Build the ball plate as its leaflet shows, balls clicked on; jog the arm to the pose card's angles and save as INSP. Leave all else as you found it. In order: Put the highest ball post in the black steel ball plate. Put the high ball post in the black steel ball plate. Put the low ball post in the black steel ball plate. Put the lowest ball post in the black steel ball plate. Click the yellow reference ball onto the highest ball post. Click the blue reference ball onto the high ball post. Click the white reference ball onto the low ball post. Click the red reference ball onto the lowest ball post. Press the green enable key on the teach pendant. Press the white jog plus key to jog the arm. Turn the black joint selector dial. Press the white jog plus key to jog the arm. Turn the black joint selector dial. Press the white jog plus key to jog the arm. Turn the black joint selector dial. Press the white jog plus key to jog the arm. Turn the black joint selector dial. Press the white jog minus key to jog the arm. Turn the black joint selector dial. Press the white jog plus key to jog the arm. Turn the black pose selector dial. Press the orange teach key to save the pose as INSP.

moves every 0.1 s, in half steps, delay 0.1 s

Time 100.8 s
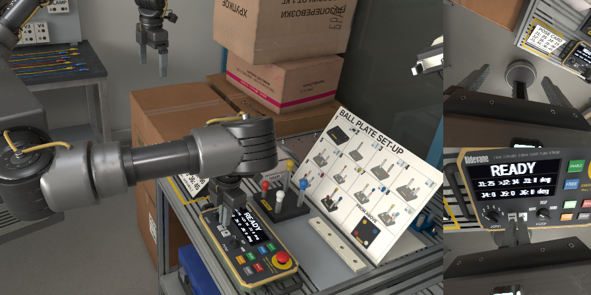C532 R513700472500600500561500420013e519602417 L455625555500600500561500421110e393555558

R469504571
R478518547500498500500
R491530518
R500534500
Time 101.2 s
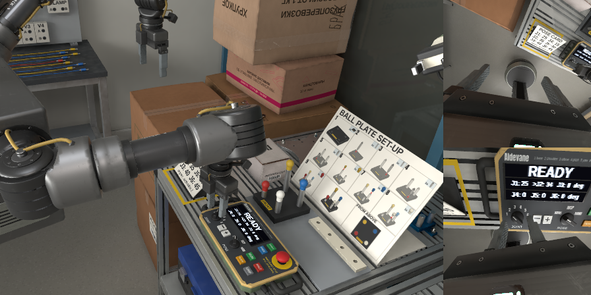C532 R508702484500600500566500425040e515603429 L454625556500600500561500421110e393555558

R502528496e498512506
R500516498e500502502
Re500504500
hold
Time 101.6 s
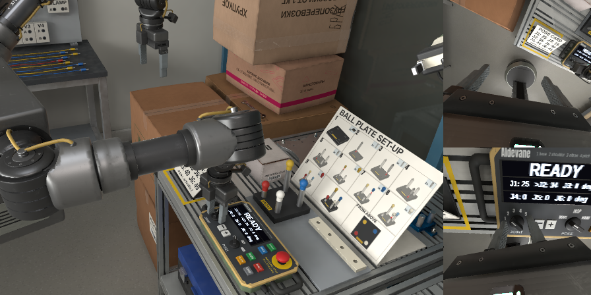C532 R508706484500600500566500425040e515606431 L455625555500600500561500421110e393555558

R500500500
hold
R500500500500500500480
hold
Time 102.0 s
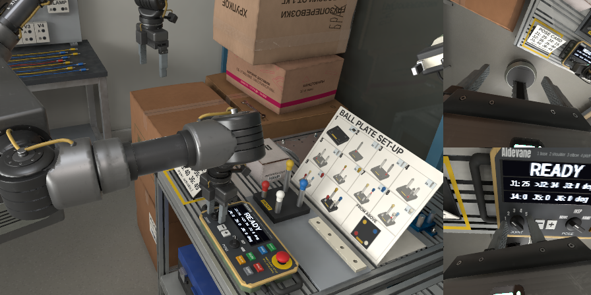C532 R508706484500600500566500425040e515607431 L455625555500600500561500421110e393555558

hold
hold
hold
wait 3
R500500500500528500500
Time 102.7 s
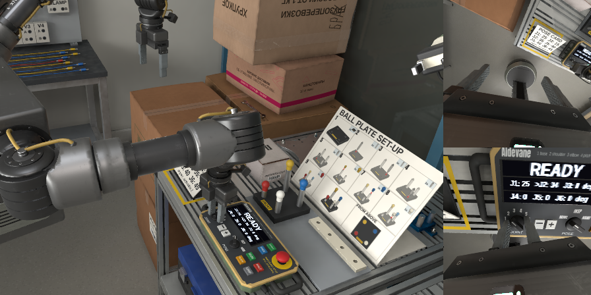C532 R508706484500600500566500425029e515607431 L455625555500600500561500421110e393555558

R500500500500558500500
R500500500500572500500
R500500500500570500500
R500500500500544500500
